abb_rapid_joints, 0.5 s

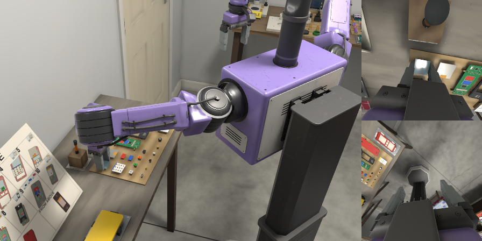R joints 144 42 60 116 97 102 -150, 400 -138 357, 0 0 -100, 0 -100 0, 94. L joints 117 77 32 106 68 68 -134, 419 425 27, 0 0 -100, 61 -79 0, 37. Torso joints 835. Base. Camera -523 771 962, 64 -47 -61, -57 -82 3
T_ROB_R: MoveAbsJ [143.9,41.9,60.4,115.6,97.0,101.6,-150.3], vmax, fine, tool0;
T_ROB_R: g_MoveTo 94.0;
T_ROB_L: MoveAbsJ [116.5,77.2,32.4,105.8,68.1,68.1,-134.4], vmax, fine, tool0;
T_ROB_L: g_MoveTo 37.3;
Set_torso [835.3];
Set_base [0.0,0.0,0.0];

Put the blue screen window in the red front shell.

T_ROB_R: MoveAbsJ [143.9,42.0,60.3,115.6,97.0,101.6,-150.4], vmax, fine, tool0;
T_ROB_L: MoveAbsJ [122.5,76.4,33.8,110.2,67.1,76.3,-133.3], vmax, fine, tool0;
T_ROB_L: g_MoveTo 34.2;
